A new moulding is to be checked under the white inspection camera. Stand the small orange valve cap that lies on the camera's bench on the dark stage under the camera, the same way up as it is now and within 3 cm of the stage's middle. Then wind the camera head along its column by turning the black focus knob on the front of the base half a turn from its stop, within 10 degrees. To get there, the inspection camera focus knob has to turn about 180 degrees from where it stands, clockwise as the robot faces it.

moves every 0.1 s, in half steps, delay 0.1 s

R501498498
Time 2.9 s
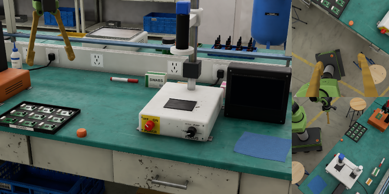C522 R434579512500600499589500545096e417482372

R503502497
R502516496e506516536
R501532498e506534536
R501542498e505542537
R503550499e505540537
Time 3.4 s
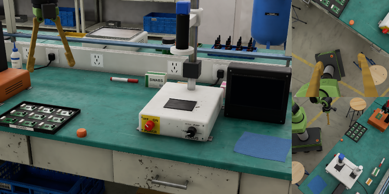C522 R434584512500600499589500545096e417486372

R503546497e505540537
R503542499e506540536
R502536496e504540535
R501536498e505540533
R502534496e505540533
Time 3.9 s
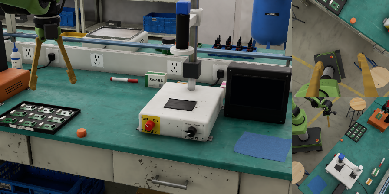C522 R434597512500600499589500545096e417498373

R501524498e504536530
hold
R503500499
hold
hold
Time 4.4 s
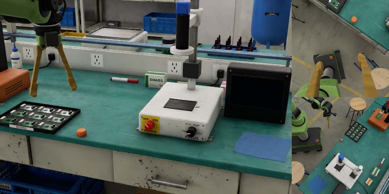C522 R434601512500600499589500545096e417505372

hold
R503510508506506501460
R504522520513512501460
R507532529519518502460
R509538539523524502460
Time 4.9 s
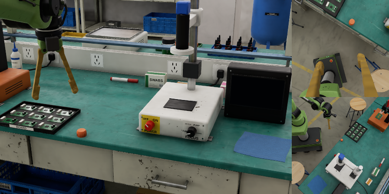C522 R435605515500600505592498540091e417504373

R510542542523526502500
R507542543525524503500
R507542543525524503500
R510542542525526503500
R509542544525526503500
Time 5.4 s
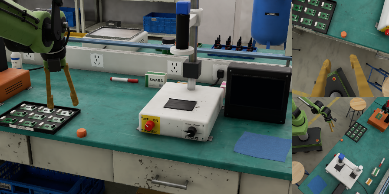C522 R437617527502596527599493516054e417504375

R508540541525524503500
R509540544525524503500
R511540544525524503500
R510540542523524502500
R510538542523526502500
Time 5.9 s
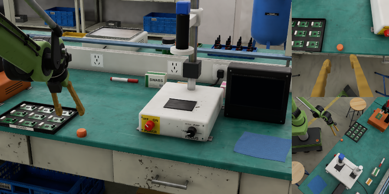C522 R439629540509588547599495490054e419504383

R510538542523526502500
R511536540523522502500
R509530535517516501500
R506522525511510500500
R502512514506506501500
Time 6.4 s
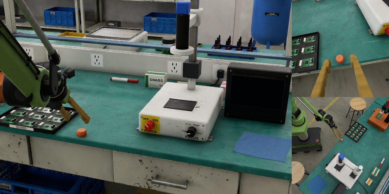C522 R441639551519577560595499470054e420506398

hold
hold
hold
hold
hold
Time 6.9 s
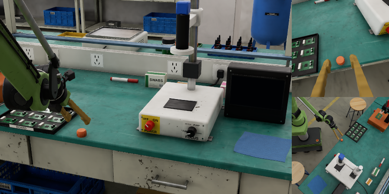C522 R441641552520576561595500468054e420506401

R503496497
hold
hold
hold
R502518510
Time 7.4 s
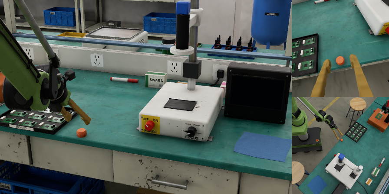C522 R442640552520576561595500468054e420506401

R503538523
R505550528
R504548521
R503538517497500501500
R502522510
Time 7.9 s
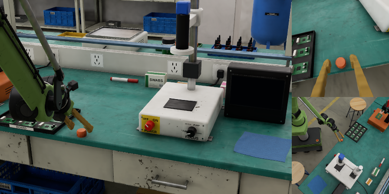C522 R442652558520576561595500468054e422509414

R504510502
hold
hold
R501496498500500500460
R501496498500500500460
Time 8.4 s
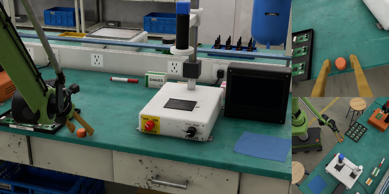C522 R443654559520577561595500468054e422510418

R501498498500500500460
R503498499500500500460
R503498499500500500460
R501498498500500500463
R501498498
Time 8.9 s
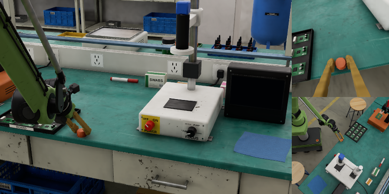C522 R443654559520577560595500468031e422510418

hold
hold
hold
R504472500
R509444500
R522420499
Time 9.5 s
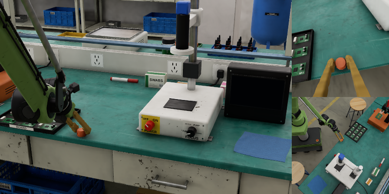C522 R443652559520577560595500468030e422510416

R537408506
R558410508
R576424512
R594446516504500500500
R604468518
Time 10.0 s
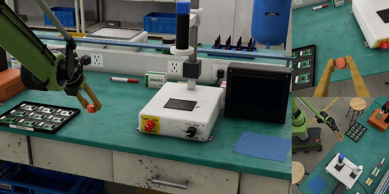C522 R455630561520578560595500469030e422506402

R609486521
R610494519
R610498519
R608500518
R606500517
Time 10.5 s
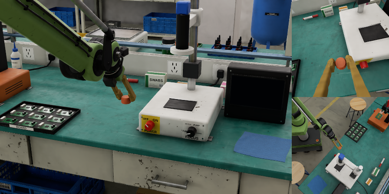C522 R484626566519577561595501469030e429508409

R600500517
R584500514
R562500508
R531498503
hold
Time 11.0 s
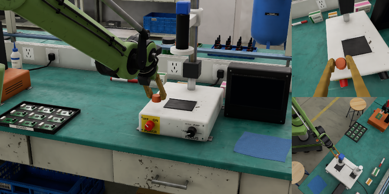C522 R508626570519577561595501469030e439512417

hold
hold
R519500506
R537504519
R551508527
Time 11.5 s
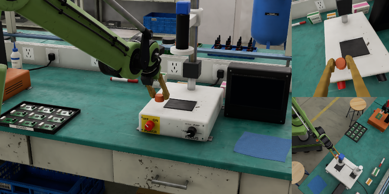C522 R510626571520577561595500469030e440512419

R559508531501500498500
R561512534
R555518534
R539524524
R522526514
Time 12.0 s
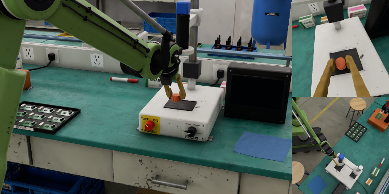C522 R525630580520577561595500469030e449518429

R508520506
R502510501500500500516
R501504498
R501502498
hold
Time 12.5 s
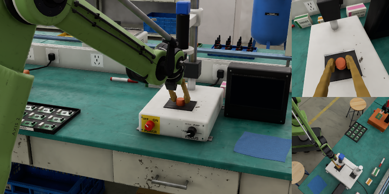C522 R528635582520576561595500469032e452521433

hold
hold
hold
hold
R497484483505500498500
R492468464511500496500
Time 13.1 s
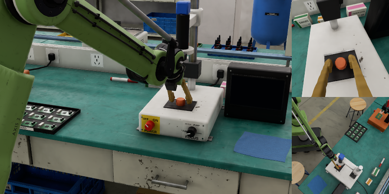C522 R528635582520576562595500469046e452521433

R493462442520500494500
R499472429528500491500
R506482417533500491500
R514496414533500491500
R518502416533500491500
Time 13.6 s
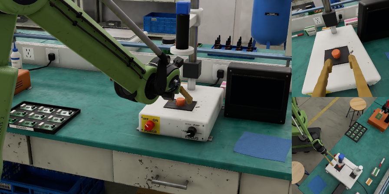C522 R527628564525558578595500469046e446513418

R516504415531500490500
R515512417531502490500
R517524424531502490500
R516542441530500492500
R512556459528500491500
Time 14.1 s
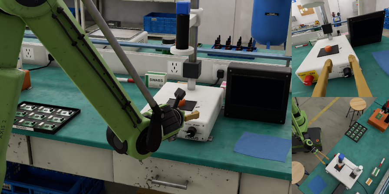C522 R531632543531528591595500468046e451514415

R507556479523500493500
R504546491517500497500
R503526497510500498500
hold
hold
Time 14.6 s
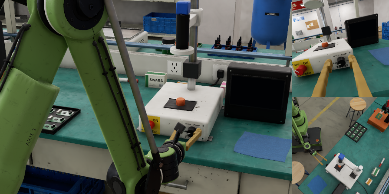C522 R532643539532510594595500468046e468526429

R500500500
hold
hold
R504510506504498500500
R508522517510498498500
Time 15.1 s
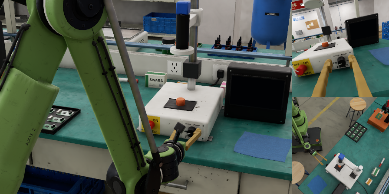C522 R532643539532510594595500468046e468526429

R511526525512500497500
R510518526511500496500
R509512524506498496500
R507506519
R505500509502500501500
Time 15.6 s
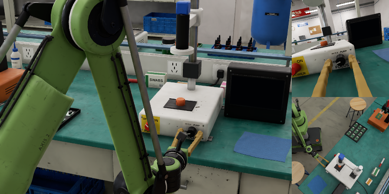C522 R534649546531501595595500469046e476535439

hold
hold
R501500498500500500460
R501500498500500500460
R501500498500500500460
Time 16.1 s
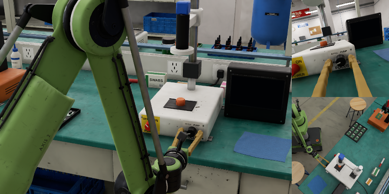C522 R534649547531500595595500469043e477536440

R501498498500500500461
hold
hold
hold
hold
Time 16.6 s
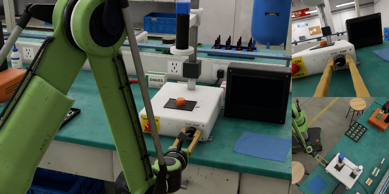C522 R534649546531500595595500469028e477536440

R500498500510500535500
R500498500523500572500
R501498498528500585500
R501498498529500587500
R501498498530500590500
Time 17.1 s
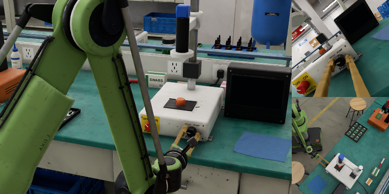C522 R534649547531501595582551473028e477536439

R501498498530502590500
R501498498530502590500
R501500498530500590500
R501500498530500590500
R501500498530500590500
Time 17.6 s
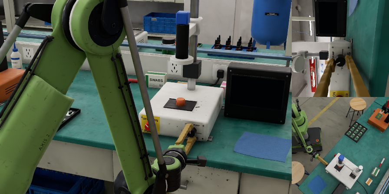C522 R534649547531501595513599495028e476536440

R501500498530500590500
R501500498530500590500
R501500498530502588500
R501502498530502588500
R501502498530502590500
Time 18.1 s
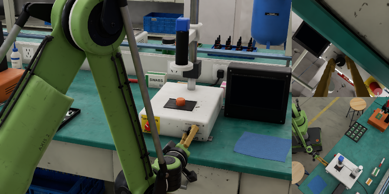C522 R534648546531501595434572521028e476536439

R501502498530502590500
R501502498527502587500
R501502498524500574500
R500502500512500541500
hold
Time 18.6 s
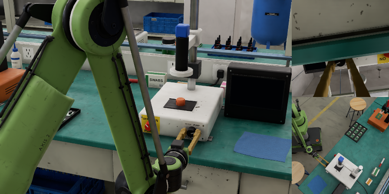C522 R534648546531500595405502531028e477536439

hold
R500502500500500500518
hold
hold
hold
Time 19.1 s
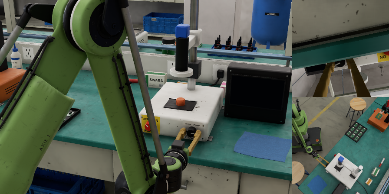C522 R534649547531500595405500531036e477536439

hold
hold
R502498496
R498494486
R492488470
R486472454
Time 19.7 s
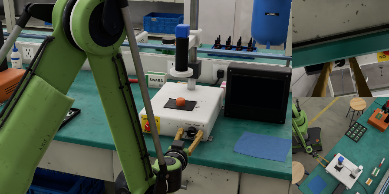C522 R534648546531501595405500531046e476536439

R483452444
R483438440
R484434442
R486442452
R490452463
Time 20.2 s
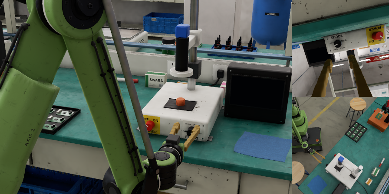C522 R529635532530501595405500530046e467523425

R495470478
R496486489
hold
hold
hold
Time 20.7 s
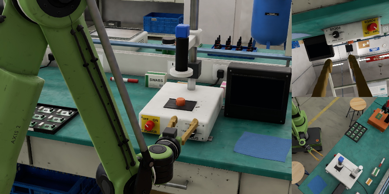C522 R527629526531501595405500531046e462518418

hold
hold
hold
hold
hold
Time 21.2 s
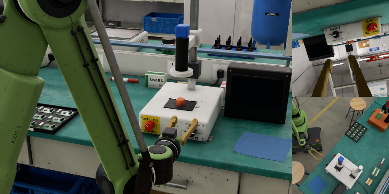C522 R527629526531501595405500531046e462518418

hold
hold
hold
hold
hold
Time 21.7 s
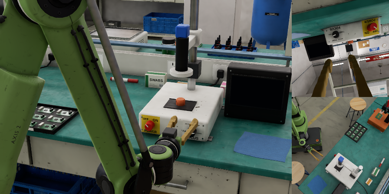C522 R527629526531501595405500531046e462518418

done
